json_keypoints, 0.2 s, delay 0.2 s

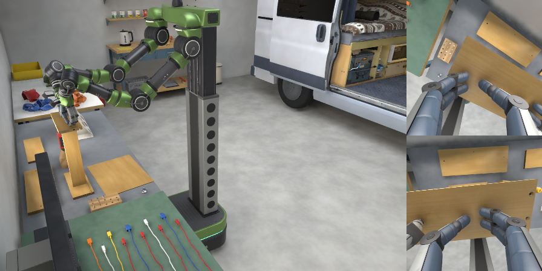R 713 37 416, 1 -4 -100, 3 -100 4, 16, tips 0 -16 144, 12 17 147, -12 17 146. L 703 152 416, 0 4 -100, 45 -89 -3, 16, tips 0 16 144, 12 -17 146, -12 -17 146. Base. Camera 826 1773 1045, -43 -79 -43, -88 48 -1
{"right": {"points": [710.8, 41.4, 535.4, 712.0, 54.9, 414.9, 713.1, 19.3, 416.1], "thumb": [0.0, -15.7, 143.9], "index": [11.5, 16.9, 146.5], "middle": [-11.5, 17.3, 146.4]}, "left": {"points": [702.9, 147.9, 535.6, 711.1, 136.2, 415.1, 694.9, 168.7, 416.3], "thumb": [0.0, 16.1, 144.0], "index": [11.5, -17.3, 146.4], "middle": [-11.5, -17.4, 146.2]}, "base": [0.0, 0.0, 0.000]}

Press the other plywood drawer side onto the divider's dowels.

{"right": {"points": [713.6, 40.7, 515.5, 712.9, 55.1, 394.6, 714.1, 14.1, 396.7], "thumb": [0.0, -20.7, 146.9], "index": [11.5, 17.1, 146.8], "middle": [-11.5, 17.1, 146.7]}, "left": {"points": [705.8, 148.3, 515.4, 707.9, 145.3, 395.0, 699.0, 163.1, 396.1], "thumb": [0.0, 4.9, 139.8], "index": [11.5, -5.8, 142.3], "middle": [-11.5, -5.4, 142.1]}}
